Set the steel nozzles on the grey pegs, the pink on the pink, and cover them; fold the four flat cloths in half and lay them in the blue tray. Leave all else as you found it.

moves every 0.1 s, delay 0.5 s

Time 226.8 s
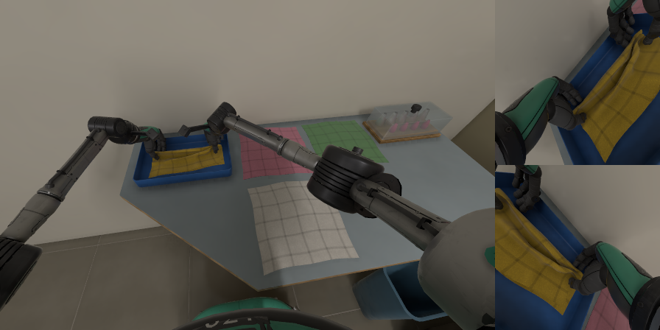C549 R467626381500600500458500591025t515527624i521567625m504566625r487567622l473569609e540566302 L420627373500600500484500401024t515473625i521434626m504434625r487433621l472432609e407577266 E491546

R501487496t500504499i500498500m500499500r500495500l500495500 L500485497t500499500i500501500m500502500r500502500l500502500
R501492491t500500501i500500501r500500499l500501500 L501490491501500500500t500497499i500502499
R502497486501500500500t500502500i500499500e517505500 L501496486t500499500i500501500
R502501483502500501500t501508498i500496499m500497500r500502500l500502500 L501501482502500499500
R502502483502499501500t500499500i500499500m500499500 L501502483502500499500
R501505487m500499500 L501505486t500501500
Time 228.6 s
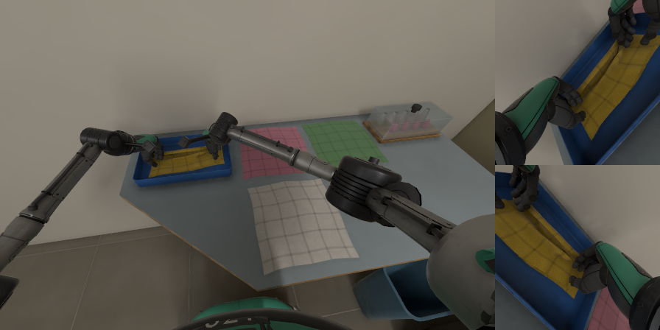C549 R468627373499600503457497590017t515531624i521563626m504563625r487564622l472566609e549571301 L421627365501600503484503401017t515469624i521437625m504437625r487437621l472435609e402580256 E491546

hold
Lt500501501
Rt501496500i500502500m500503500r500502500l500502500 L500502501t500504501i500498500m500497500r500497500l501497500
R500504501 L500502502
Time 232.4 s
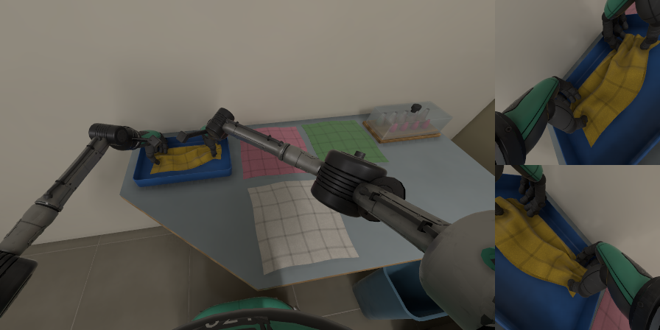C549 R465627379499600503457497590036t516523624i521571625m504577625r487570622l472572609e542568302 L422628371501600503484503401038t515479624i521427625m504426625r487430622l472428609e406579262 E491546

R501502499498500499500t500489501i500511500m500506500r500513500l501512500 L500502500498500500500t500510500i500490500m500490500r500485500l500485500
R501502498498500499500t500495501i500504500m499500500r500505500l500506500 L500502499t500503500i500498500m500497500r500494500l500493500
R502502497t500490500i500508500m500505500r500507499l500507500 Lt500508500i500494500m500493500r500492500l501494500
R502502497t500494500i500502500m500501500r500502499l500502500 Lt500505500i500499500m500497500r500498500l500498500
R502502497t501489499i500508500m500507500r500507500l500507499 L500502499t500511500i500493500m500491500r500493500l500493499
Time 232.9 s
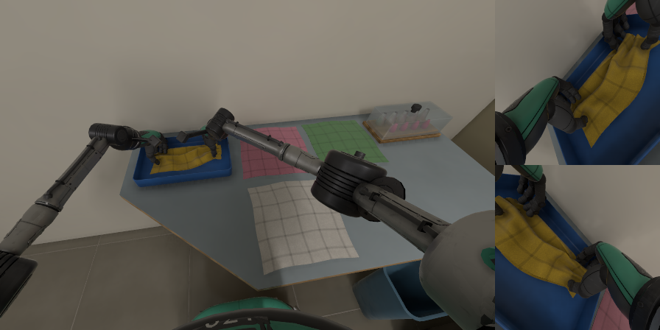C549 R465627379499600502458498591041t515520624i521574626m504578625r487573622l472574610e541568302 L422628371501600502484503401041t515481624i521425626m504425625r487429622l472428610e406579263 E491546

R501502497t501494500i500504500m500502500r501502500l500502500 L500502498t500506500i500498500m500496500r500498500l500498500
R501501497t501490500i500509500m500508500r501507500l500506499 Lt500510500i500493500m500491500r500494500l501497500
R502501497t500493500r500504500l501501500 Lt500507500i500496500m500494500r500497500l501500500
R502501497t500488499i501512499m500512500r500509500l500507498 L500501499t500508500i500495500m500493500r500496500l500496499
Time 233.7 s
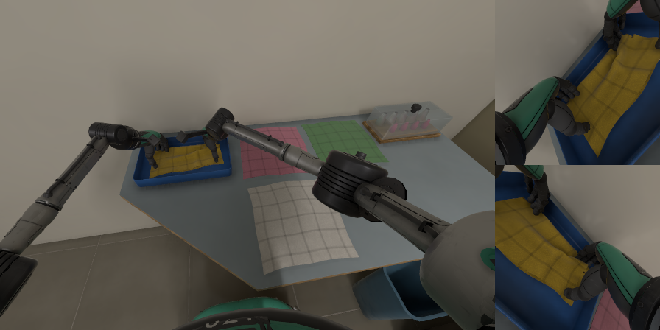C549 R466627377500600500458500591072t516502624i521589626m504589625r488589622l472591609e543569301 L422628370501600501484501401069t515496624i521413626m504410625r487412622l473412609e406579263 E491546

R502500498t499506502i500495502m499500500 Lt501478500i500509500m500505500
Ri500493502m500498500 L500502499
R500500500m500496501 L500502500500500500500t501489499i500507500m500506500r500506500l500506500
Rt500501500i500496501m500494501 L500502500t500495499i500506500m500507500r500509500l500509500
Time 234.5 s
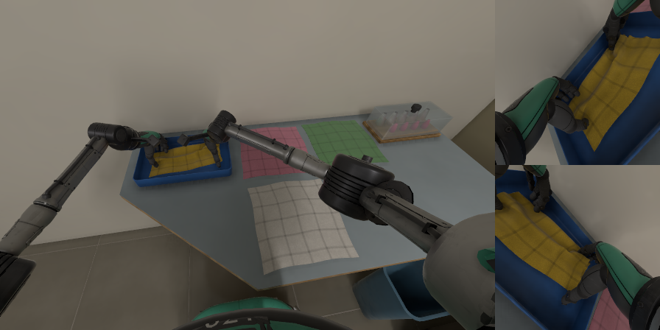C549 R467628374500600500458500591096t515492624i521603625m504606624r488601622l473598605e546570301 L421628369501600501484501401052t515482625i521419626m504413625r487414622l472412610e405579262 E491546

Ri500499500 Ll500502500
R500501500 Lm500501500
hold
Ri500499500 Lt500507501i500494501m500496500r500494500l500494501
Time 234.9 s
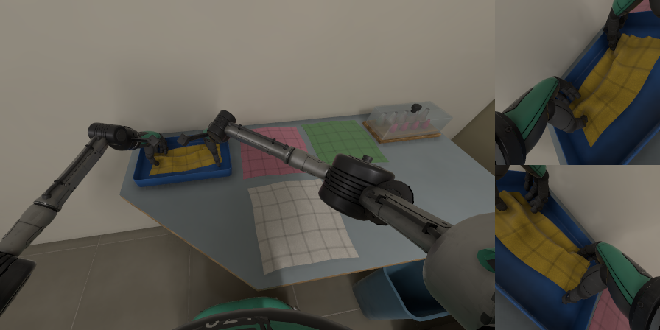C549 R467627374500600500458500591093t515493624i521600626m504602625r488601622l473598605e546570301 L422628369501600501484501401042t515479624i521424625m504421625r487426622l472424609e405579262 E491546

Rm500499501 Lt500516501i500485501m500487500r500484501l500484500
Lt500521501i500481500m500483500r501483501l501482498
Lt500518500i500485499r500484499l500485496
Lt500513499i500493499r500490498
L500501500t500509499
Lt500506499r500498500
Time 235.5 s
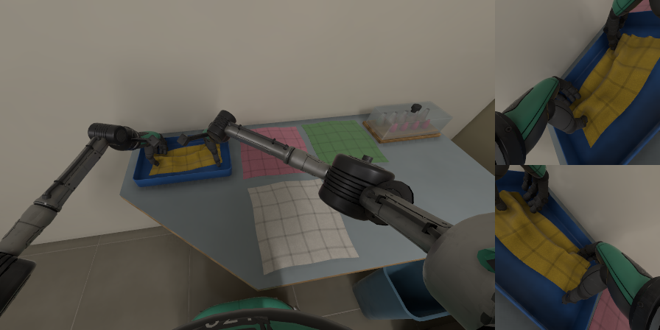C549 R467628374500600500458500591092t515493624i521600625m504600625r488601622l473598605e546570301 L422628369501600501484501401046t515482624i521422626m504420625r487424622l472422610e405579262 E491546

Lt500506499i500497500m500496500r500497500l500497499
Ri500501500m501500500
Rm500501500 Lr500498500
Rm500501500 Lt499501500
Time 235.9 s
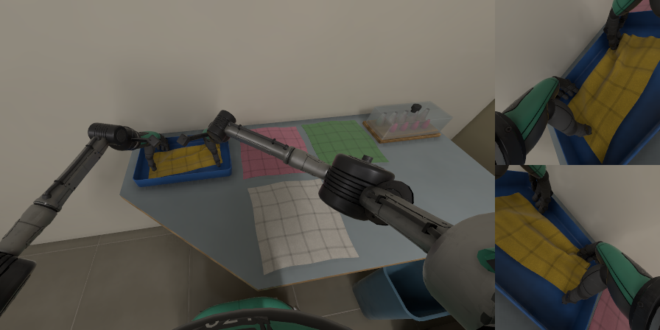C549 R467627374500600500458500591092t515493624i521599625m504600626r488601622l473599605e546570301 L422628369501600501484501401083t515503624i521404625m504405625r487405622l472404606e405579262 E491546

Lt499499500
hold
Lt499498500
Ri500501499 Lt500498500
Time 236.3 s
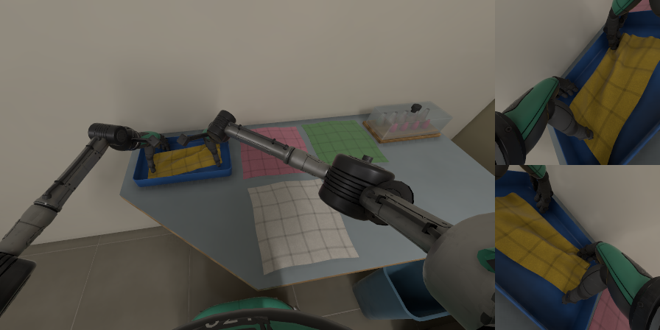C549 R467627374500600500458500591092t515493624i521600626m504600625r488601622l473599605e546570301 L422628369501600501484501401092t515509623i521401625m504402625r487402621l472401605e405579262 E491546

Lt500498501
R500500500 L500499500t500498501
R500499500 L500498500t500497501
R500496500m500499500 L500496500
R500493500i500500501 L500493500
R500488500 L500489500
R500485500 L500485500
R500483500i500499500m500501500 L500483500
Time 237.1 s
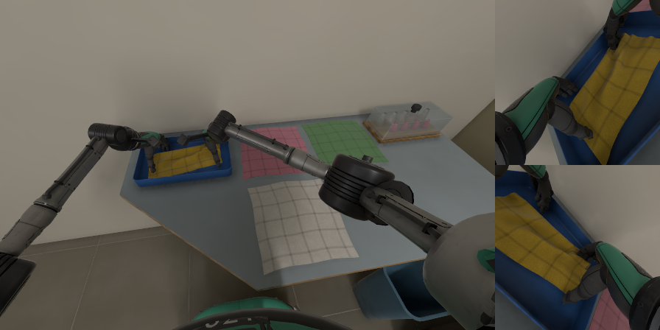C549 R467627374500600500458500591093t515493624i521601625m504601625r488601622l473599605e546570301 L422628369501600501484501401090t515507624i521401625m504401625r487401622l472401605e405579262 E491546

R499482500e503492505 L500482500t500500499
R500481500 L500481500
R500481500 L500481500t500501500e494492502
R500484500 L500483500
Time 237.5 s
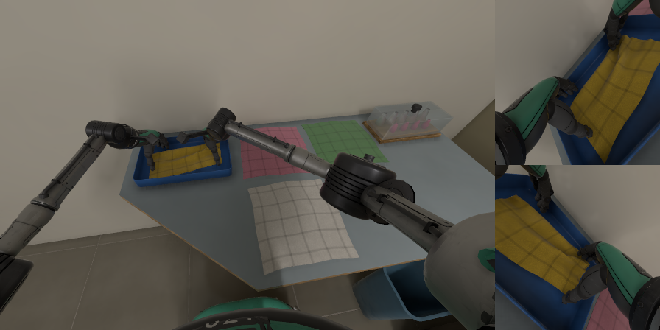C549 R467625374500600500458500591093t515493624i521601625m504600625r488601622l473599605e547570301 L422626369501600501484501401088t515504625i521401625m504401625r487401622l472401605e405579262 E491546

R499487500 L500487500
R500493499
L500497500
R500500500
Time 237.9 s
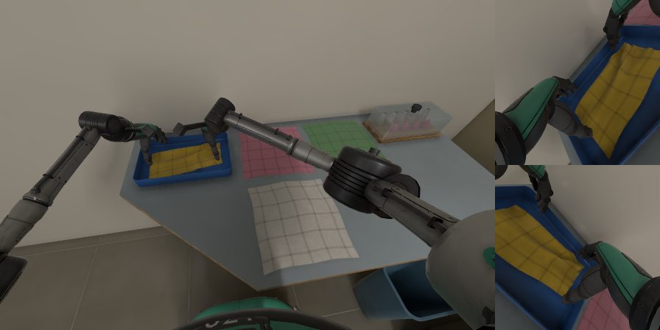C549 R467618374500600500458500591092t515493624i521600625m504601625r488601622l473599605e548567303 L421619369501600501484501401088t515504624i521401625m504401625r487401622l472401605e403577262 E491546

hold
Rt500501500i500499500m500499500l500499500 Li500502500m500501500r500501500
R504497500t500507500i500494500m500494500r500494500l500494503 L505497500500499500500t500494500i500508500m500506500r500506500l500505502
R511492501500501501500t500512500i500489500m500488500r500489500l500490503 L512493502500498500500t500489500i500513500m500512500r500512500l501510504
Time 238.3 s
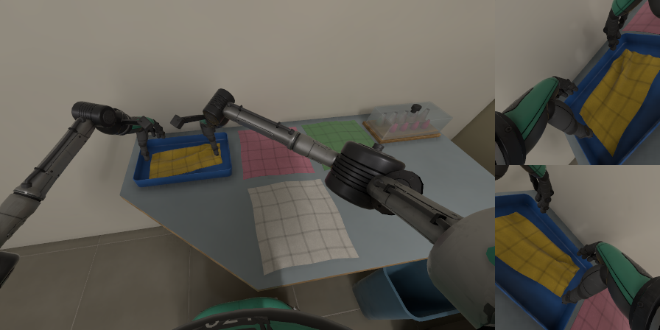C549 R467613374500600500458500591092t515493624i521600625m504601625r488601622l473599605e549566304 L422614369501600501484501401089t515505624i521401625m504401625r487401622l472401605e402575263 E491546

R522488503500503501500t500512500i500489500m500488500r500488500l500488502 L522488503500498499500t500489500i500513500m500512500r500512500
R531485505500504501500t500511500i500489500m500488500r500488500l500493501 L530485504500497499500t500490499i500512500m500512500r500512500l500508502
R539487506500504501500t500503500i500499500m500497500r500494500l500499500 L537486506500497499500t500490500i500506500m500505500r500505500l500507501
R544491507499503502500t500506500i500498500m500499500r500495500l500499500 L543490507500497499500t500496500i500504500m500505500r500505500
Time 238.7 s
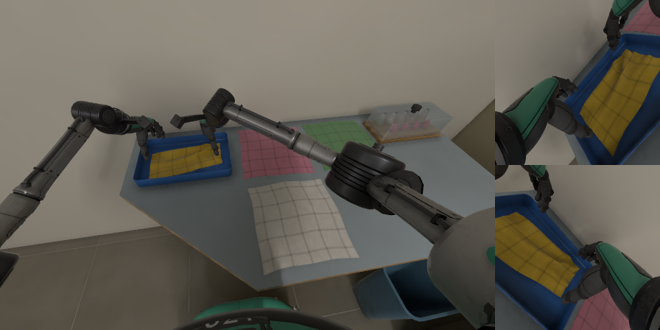C549 R468613374500600500458500591088t515495624i521598626m504599625r488599622l473595607e549566304 L422613369501600501485501401085t515503625i521405625m504403625r487403622l472402606e402575263 E491546

R547496507499503502500t500501500i500497500m500497500r500498500l500497500 L546495508500498498500t500496500m500503500l500504500
R548498508499503501500t500504500m500495500r500495500e536498494 L547498508500498498500t500499500m500501500
R548499507499503501500t500504500i500495500m500495500e534496493 L546498508t500492500i500505500m500502500
R548499508499503501500t500502500i500499500m500499500 L546499507500499499500t500499500i500501500m500501500
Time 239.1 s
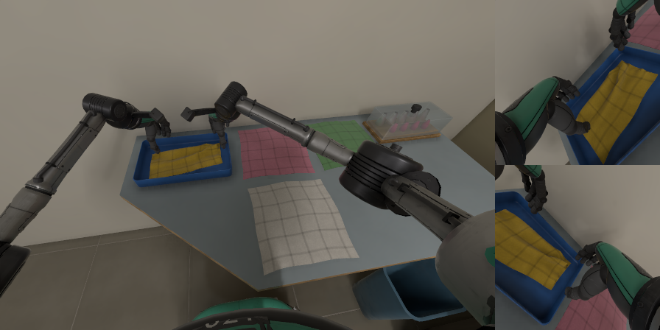C549 R479608376499600500462499593061t515509625i521585626m504585625r488585622l473585609e559566304 L433608371502600501489501401056t515489624i521420625m504418625r487418622l473414609e406575267 E491546

R547498507500503501500t500509499i500495499m500498499 L546498507500499499500t500493499i500503500m500503500
R548499507500503501500t500501500i500498500m500498500 L547499507500498499500t500502500i500497500m500501500
R548499508499503502500t500505500i500497500m500498500 L547499508500498499500m500499500
R548500508499503501500t500497500i500500501 L547498508500499499500m500499500
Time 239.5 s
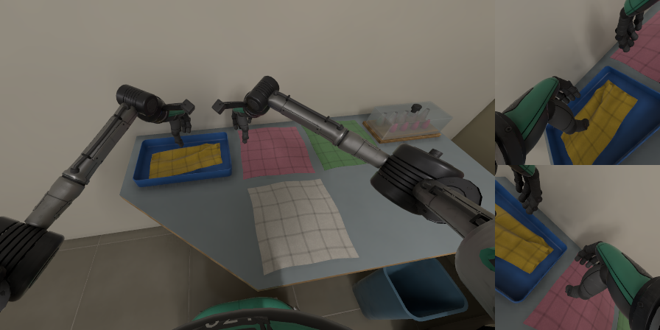C549 R498606379497600500466499594054t515512625i521582626m504581625r488580622l473582609e573565301 L451607374504600501492501400049t515485624i521423625m504420625r487420622l473418610e416576273 E491546

R548499508500503501500 L546499508500499498500
R547498508500503501500i500501500 L546498508
R546499507499503501500 L545499507500499499500
R543498507499502501500e518491492 L543498506500499499500e525483512
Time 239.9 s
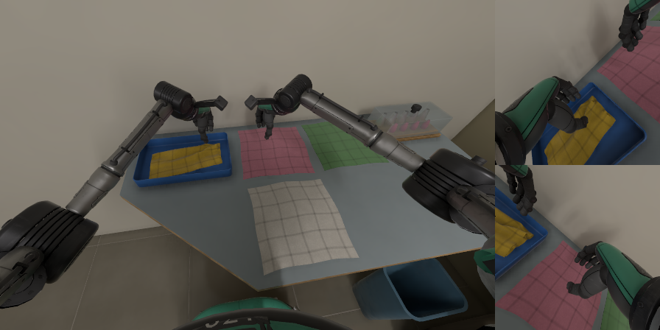C549 R517606383494600499470499595047t515517624i521578625m504579625r488579622l473582609e585565297 L470607378506600500494501400046t515483624i521422625m504422625r487420622l473418610e428575279 E491546

R537499505500502501500 L535499505501499499500e517481512
R529499505500502501500 L526499505501499499500e512482510
R517499503 L516499503e509487506
L507500501e504494503
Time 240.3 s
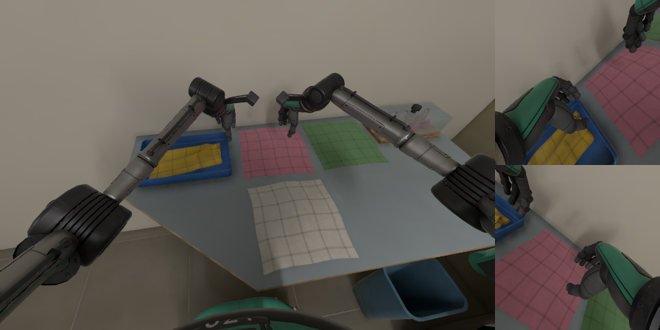C549 R536606386493600499474499597049t515515624i521579626m504579625r488579622l473582609e593563292 L489607381508600500495500400048t515484624i521421625m504421625r487420622l473418610e441571284 E491546

hold
hold
hold
R500501500
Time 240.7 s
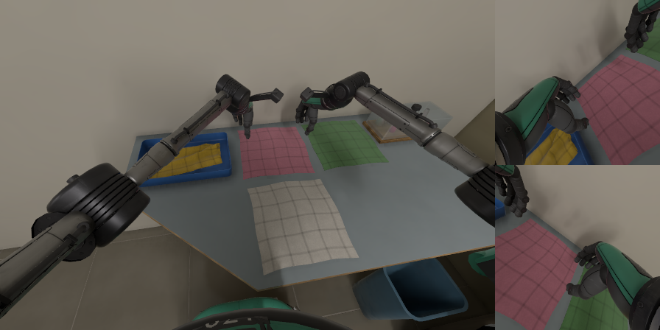C549 R547606388491600499476499597049t515515624i521579626m504579625r488579622l473582609e598560290 L500606383509600500496501400048t515484624i521421625m504421625r487420622l473418610e446565288 E491546

R500507500e497514499 L500506500e505513498
R500516499e495529499 L500516500e508528496
R499526499499500500500e494540499 L500527499499500500500e510539496
R499528501e494540500 L500528501e508539497
R499527501e494539500 L500527501e508538497
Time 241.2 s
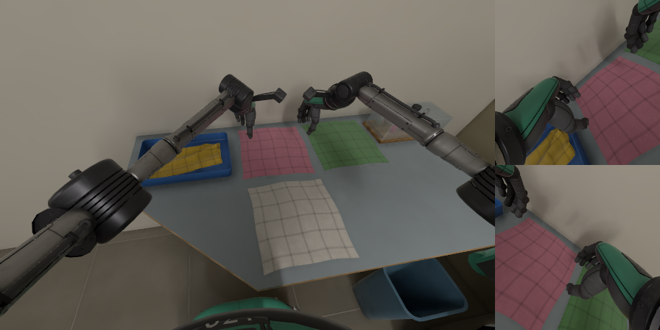C549 R548606388492600499476499597049t515515624i521579626m504579625r488579622l473582609e598560290 L501606383509600501496501400048t515484624i521421625m504421625r487420622l473418610e447563288 E491546

R499522500e496536500 L500521500e508536498
R500512499e497533501 L500512499e507534499
R499503499e497522501 Le507521499
R500498500501500500500e497509500 L500498500
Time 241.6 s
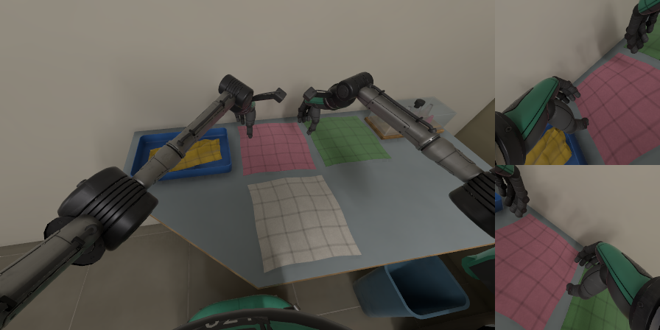C550 R548607386491600498476500597049t515515624i521579626m504579625r488579622l473582609e596567288 L501608381509600500496500400048t515484624i521421625m504421625r487420622l473418610e451570285 E491546

L500496500501500500500
hold
hold
R499502500 L500502500
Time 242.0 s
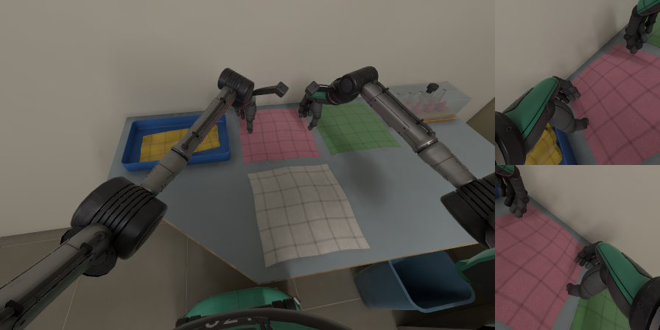C552 R549606383491600498476500597049t515515624i521579626m504579625r488579622l473582609e596569284 L502606378509600500496500400048t515484624i521421625m504421625r487420622l473418610e454571281 E491546

R500506500 L500507500e497501501
R500512499 L500512499e493500501
R500515498 L499515499e491500502
R500514498 L500515498e491499502
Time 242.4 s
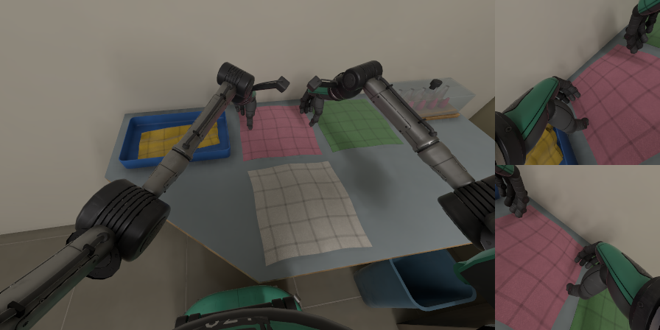C552 R549604382491600499477499597049t515515624i521579626m504578625r488579622l473582609e595570284 L502604378509600501496501400048t515484624i521421625m504421625r487420622l473418610e455572280 E491546

R500512498500499500500 L500513499e492499502
R500509499 L500509499e494499502
R500506499 L500506500e496499502
R500504500 L499504500e496498502
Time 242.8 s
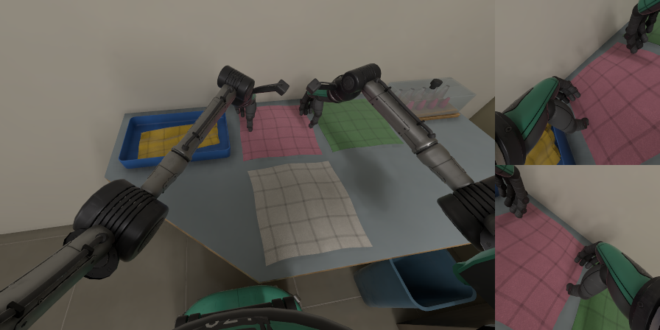C552 R549606382491600499477499597049t515515624i521579626m504578625r488579622l473582609e595570283 L502607377509600500496501400048t515484624i521421625m504421625r487420622l473418610e453572280 E491546

R500503500 L500503500e496497502
R500503500 L500503499e497498502
Rm500501500 Le498499501
R500503500
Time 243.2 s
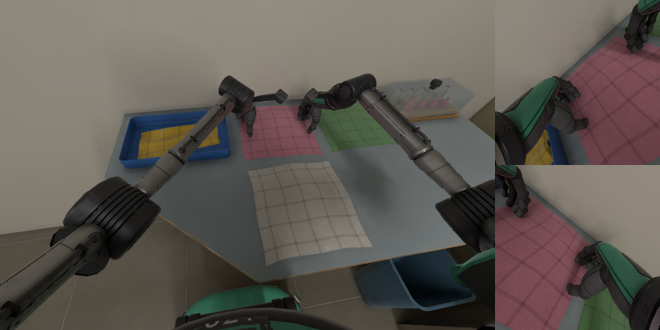C552 R549611382491600499476499597049t515515624i521579626m504578625r488579622l473582609e595572282 L502612377509600500496501400048t515484624i521421625m504421625r487420622l473418610e450572281 E491546

Rm499501501 L500503500t499502500
hold
Rm499502501 Lm500500501
Rt500503500i500498499m500500501r500495500l500495500 Lt500498500i500501500r500504500l500504500
